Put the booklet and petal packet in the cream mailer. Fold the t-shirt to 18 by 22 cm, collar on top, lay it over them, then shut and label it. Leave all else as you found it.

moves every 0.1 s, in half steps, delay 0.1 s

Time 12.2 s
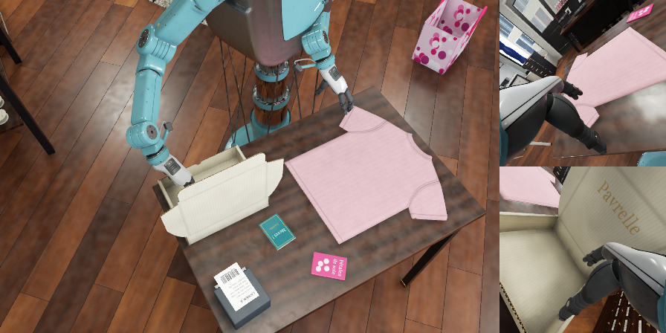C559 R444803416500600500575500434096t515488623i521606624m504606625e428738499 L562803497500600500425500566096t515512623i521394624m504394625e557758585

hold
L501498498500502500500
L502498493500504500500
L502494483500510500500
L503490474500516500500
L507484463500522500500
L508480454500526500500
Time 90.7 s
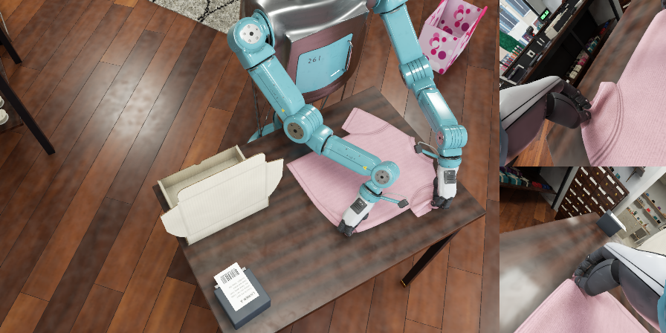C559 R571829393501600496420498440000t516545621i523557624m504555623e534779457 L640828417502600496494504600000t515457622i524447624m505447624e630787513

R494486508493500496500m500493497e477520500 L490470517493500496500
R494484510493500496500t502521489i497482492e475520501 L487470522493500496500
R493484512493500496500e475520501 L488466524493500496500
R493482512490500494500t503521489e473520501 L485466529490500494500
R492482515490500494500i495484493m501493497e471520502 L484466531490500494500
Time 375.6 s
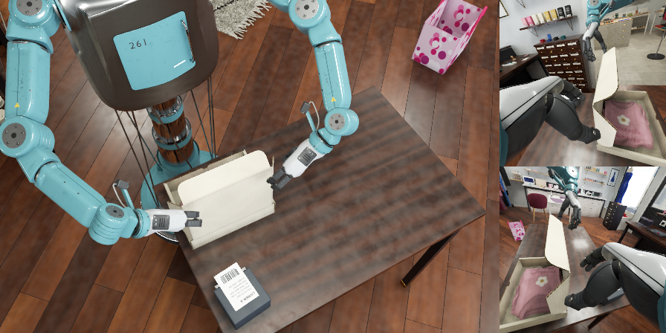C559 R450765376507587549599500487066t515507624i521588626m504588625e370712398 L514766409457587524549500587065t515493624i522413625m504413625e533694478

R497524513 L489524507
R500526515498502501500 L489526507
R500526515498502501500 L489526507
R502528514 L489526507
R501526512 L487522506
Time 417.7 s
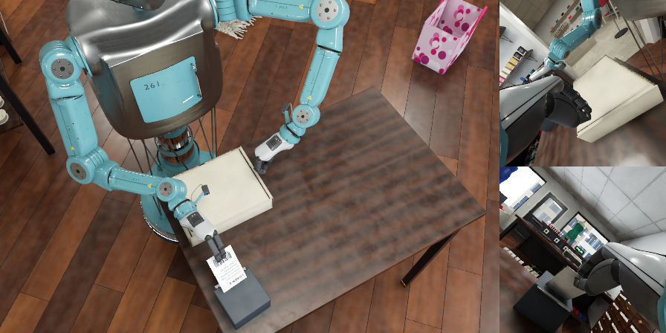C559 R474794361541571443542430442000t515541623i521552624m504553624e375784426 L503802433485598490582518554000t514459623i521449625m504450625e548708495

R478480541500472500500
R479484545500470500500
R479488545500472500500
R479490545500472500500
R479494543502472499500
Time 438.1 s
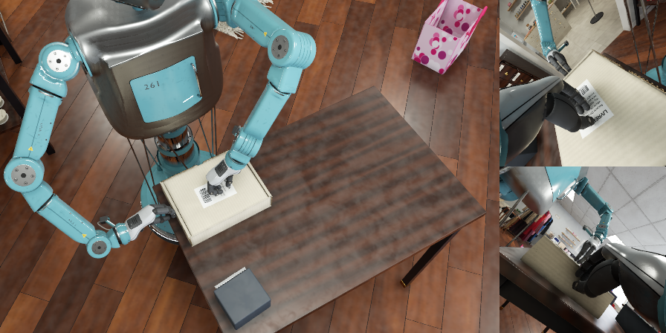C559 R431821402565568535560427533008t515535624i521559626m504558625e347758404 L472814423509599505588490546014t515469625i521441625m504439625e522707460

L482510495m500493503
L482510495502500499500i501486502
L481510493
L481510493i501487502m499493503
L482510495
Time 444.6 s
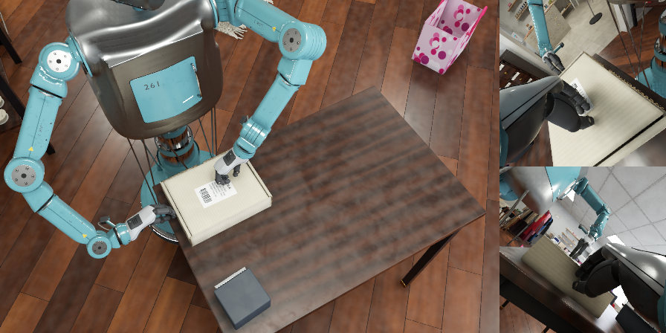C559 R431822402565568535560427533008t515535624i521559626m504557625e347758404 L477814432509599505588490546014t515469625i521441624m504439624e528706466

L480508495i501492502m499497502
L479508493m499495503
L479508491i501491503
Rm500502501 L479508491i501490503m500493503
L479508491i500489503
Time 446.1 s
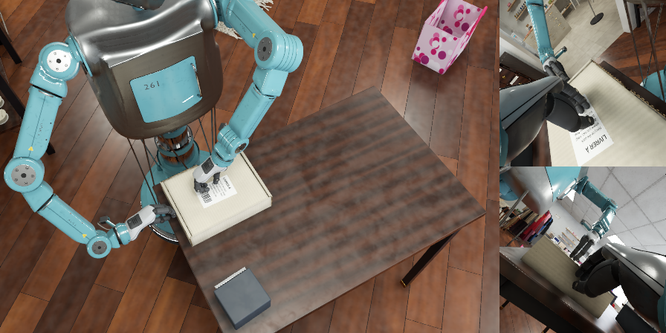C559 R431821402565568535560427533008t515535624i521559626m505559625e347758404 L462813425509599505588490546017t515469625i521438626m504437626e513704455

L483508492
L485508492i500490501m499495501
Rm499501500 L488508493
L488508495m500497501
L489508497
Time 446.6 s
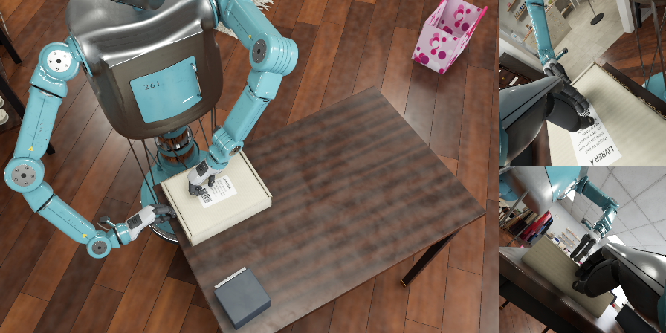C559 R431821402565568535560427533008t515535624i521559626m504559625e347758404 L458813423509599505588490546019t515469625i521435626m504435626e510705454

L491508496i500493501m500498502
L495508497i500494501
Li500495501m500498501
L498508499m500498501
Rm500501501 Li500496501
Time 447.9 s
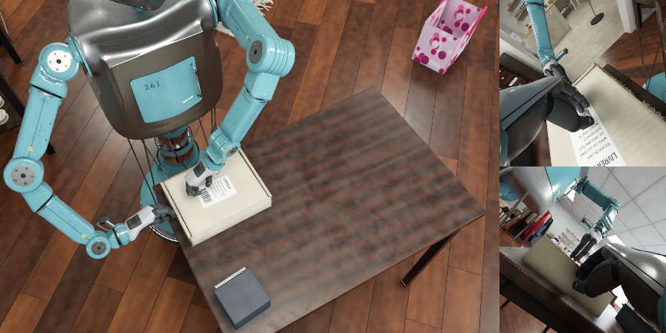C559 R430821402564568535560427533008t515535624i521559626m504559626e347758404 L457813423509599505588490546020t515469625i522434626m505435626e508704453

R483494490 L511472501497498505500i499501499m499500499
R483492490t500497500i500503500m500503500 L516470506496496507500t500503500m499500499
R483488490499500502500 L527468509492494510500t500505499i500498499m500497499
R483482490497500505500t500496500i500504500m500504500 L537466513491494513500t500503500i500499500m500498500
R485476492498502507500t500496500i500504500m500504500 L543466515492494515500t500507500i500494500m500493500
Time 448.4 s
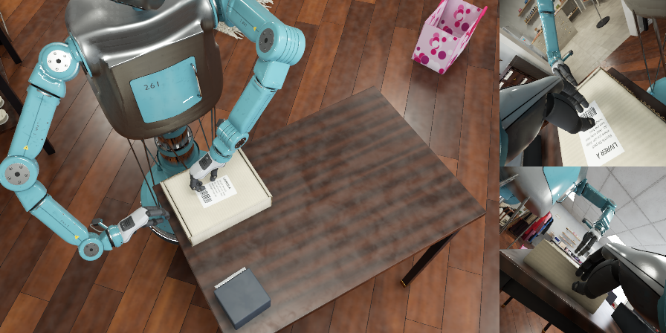C559 R425819399564569534561428533013t515533624i521561626m504561625e344756404 L461805424503600501587497549025t515473624i521433625m504433625e514699457

R486472494498502507500t500496500 L548468518492492515500t500503500i500497500m500497500
R488466493498502507500t500495500i500505500m500505500e482484496 L551472519492492515500t500507500i500492500m500493500e586520574
R488464493498502507500i500503500m500503500e474464497 L550474517491494513500t500502500i500498500m500499500
R488464493496502507500t501494500i500506500m500506500e474462495 L548476518494496510500t500506500i500494500m500494500
R490464492496502507500t501497500i500503500m500503500 L546478517496496507500t500502500i500499500m500498500
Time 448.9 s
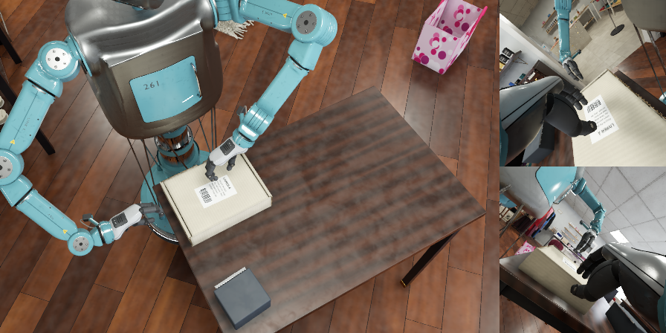C559 R422812397560573532565432534024t515527624i521566625m504567625e337748403 L472798427492599493584511554038t515479625i521426626m504427625e536702475

R490466492496502507500t500493500i500507500m500507500 L545478515496496507500t500507500i500493500m500493500
R490468492496502509500t500497500i500503500m500503500 L546480517496496507500t500502500i500499500m500498500
R492468492496502509500t500492500i500507500m500507500 L548482518496498507500t500507500i500493500m500494500
R492468492496502509500t500497500i500502500m500502500 L548482518495498505500t500502500i500498500m500498500
R492468492496502509500t500493500i500507500m500507500 L548480518497496505500t500507500i500493500m500493500
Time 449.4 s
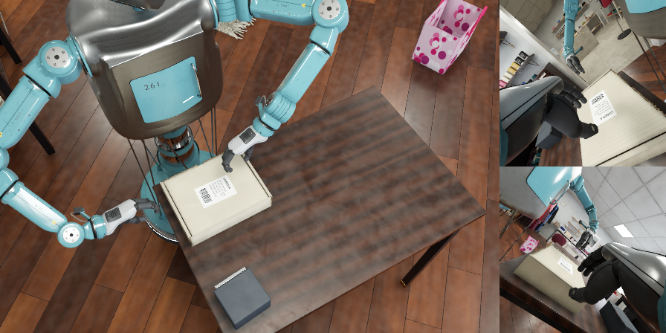C559 R419802395554580527572440535040t515519624i521575626m504575625e331739404 L486791432485598488581519556051t515486625i521420626m504420626e550712497

R492468492496504509500t500498500i500502500m500502500 L548480518498496507500t501502500i500499500m500498500
R492466492496504509500t500493500i500507500m500507500 L549484520496496507500t501507500i500494500m500493500
R492466492496502509500t500497500i500502500m500502500 L551486519495498505500t500503500i500498500m500498500
R494468491496502509500t500492500i500507500m500507500 L551486519495498505500t500508500i500492500m500493500
R494468491496502509500t500498500i500502500m500502500 L551486519498496507500t500503500i500497500m500497500
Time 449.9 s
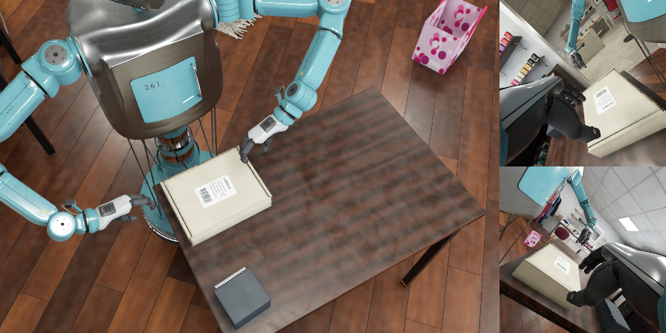C559 R417794393547585522578448535053t515513624i521581626m504581625e326732405 L499787437480597484578526557063t515492625i521414626m504414626e554718516

R494468491496502509500t500493500i500507500m500507500 L551488519498496507500t500508500i500492500m500492500
R494468491496502507500t500498500i500502500m500502500 L549490520497498505500t500504500i500496500m500496500
R496472493496502507500t500493500i500507500m500507500 L544494517497498505500t500508500i500492500m500492500
R496476493496502507500t500498500i500502500m500502500 L537496515497498505500t500504500i500496500m500496500
R499482496497502505500t500493500i500507500m500507500 L530498512497498505500t500505500i500495500m500495500
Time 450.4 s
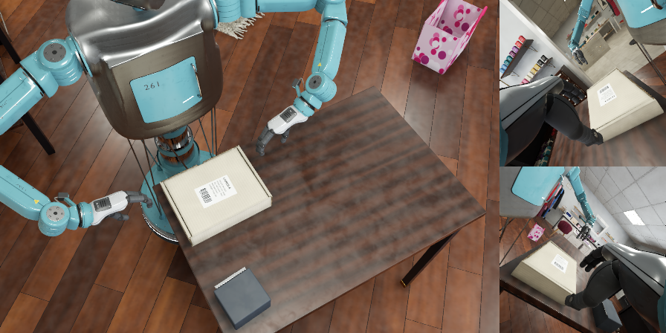C559 R415786390541589518582455535067t515506624i521588626m504588625e323727407 L511784442475595480575532558082t515502625i521404626m504405626e553721528

R499486496499502502500t500497500i500503500m500502500 L524498510
R499490496499500502500t500492500i500508500m500507500 L516498506
R499494498t500492500i500507500m500508500 L509500502500498500500
R500498500 L504500501
hold
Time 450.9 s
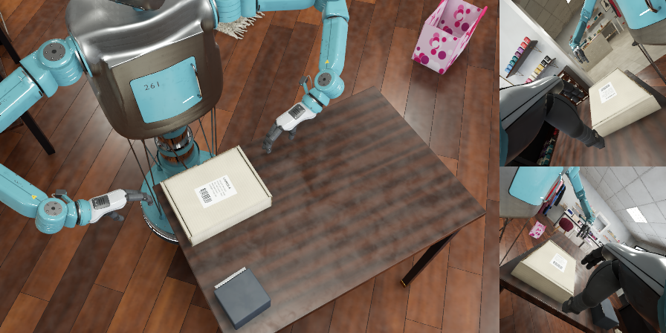C559 R415783390539591516584458535086t515496624i521598626m504597626e322725407 L516783444474594479573534559089t515505625i521401626m504401626e553721532

hold
hold
hold
hold
hold
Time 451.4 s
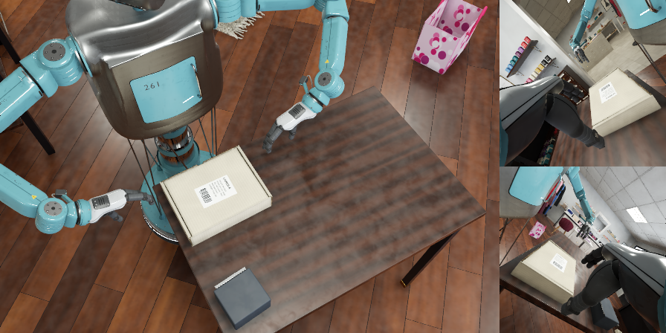C559 R415783390539591516584458535090t515494624i521599626m504600625e322725407 L516783444474594479573534559089t515505625i521401626m504401626e553721532

hold
hold
hold
hold
hold
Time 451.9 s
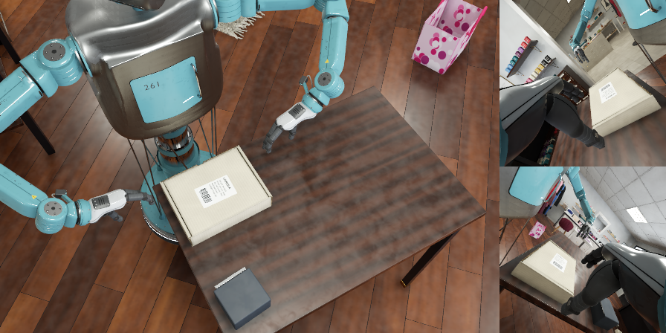C559 R415783390539591516584458535090t515494624i521599626m504600625e322725407 L516783444474594479573534559089t515505625i521401626m504401626e553721532

done
